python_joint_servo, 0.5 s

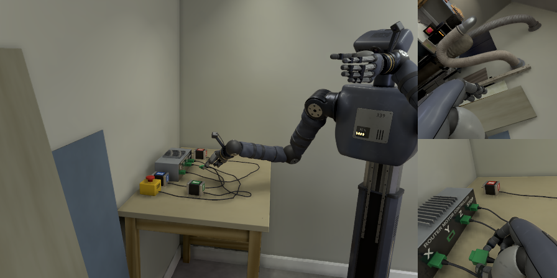R joints -23 28 41 106 -16 -88 130, 237 -715 74, 38 -57 -73, -83 -56 0, 10, tips 16 28 124, 15 63 125, 7 45 62, -10 43 56, -22 42 51. L joints 86 15 -43 131 22 -108 150, 474 4 607, 63 -77 2, -77 -62 14, 96, tips 15 12 123, 21 -106 124, 4 -106 125, -13 -107 122, -28 -104 102. Torso joints 771. Base. Camera 1421 398 614, -71 -66 -24, -68 73 2
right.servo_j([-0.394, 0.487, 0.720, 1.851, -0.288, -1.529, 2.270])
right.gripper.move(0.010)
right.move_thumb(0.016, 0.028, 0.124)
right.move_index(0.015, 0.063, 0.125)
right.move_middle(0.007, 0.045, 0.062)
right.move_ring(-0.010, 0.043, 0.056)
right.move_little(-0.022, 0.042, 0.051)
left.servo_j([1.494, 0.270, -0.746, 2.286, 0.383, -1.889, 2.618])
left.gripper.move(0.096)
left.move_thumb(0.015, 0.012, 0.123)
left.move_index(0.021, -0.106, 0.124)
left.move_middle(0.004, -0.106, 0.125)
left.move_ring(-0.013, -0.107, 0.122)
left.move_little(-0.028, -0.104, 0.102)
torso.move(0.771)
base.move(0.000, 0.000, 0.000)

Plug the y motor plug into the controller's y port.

right.servo_j([-0.306, 0.610, 0.738, 1.495, -0.255, -1.332, 2.288])
right.gripper.move(0.000)
right.move_thumb(0.018, 0.049, 0.118)
right.move_index(0.018, 0.044, 0.118)
right.move_middle(0.007, 0.044, 0.062)
right.move_ring(-0.010, 0.043, 0.055)
right.move_little(-0.021, 0.042, 0.050)
left.servo_j([1.493, 0.271, -0.746, 2.288, 0.383, -1.890, 2.618])
